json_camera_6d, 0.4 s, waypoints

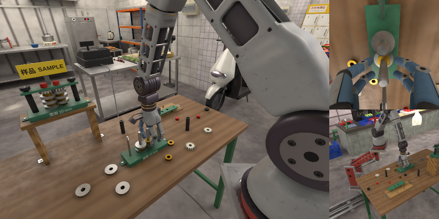R -58 125 718, 3 87 49, -64 -36 68, 47, tips 19 -32 147, 18 31 147, -18 30 147, -18 -30 146. Base. Camera 516, -2 -87 -49
{"arm": {"position": [-0.058, 0.125, 0.718], "rotation": [-0.769, 0.332, -0.546, -0.638, -0.362, 0.679], "gripper": 0.047, "thumb": [0.019, -0.032, 0.147], "index": [0.018, 0.031, 0.147], "middle": [-0.018, 0.030, 0.147], "ring": [-0.018, -0.030, 0.146]}, "base": [0.000, 0.000, 0.000]}

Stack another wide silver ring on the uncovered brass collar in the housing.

{"arm": {"position": [-0.063, 0.066, 0.680], "rotation": [-0.768, 0.332, -0.547, -0.639, -0.364, 0.677], "gripper": 0.046, "thumb": [0.019, -0.032, 0.147], "index": [0.018, 0.031, 0.147], "middle": [-0.018, 0.031, 0.147], "ring": [-0.018, -0.030, 0.146]}, "base": [0.000, 0.000, 0.000]}
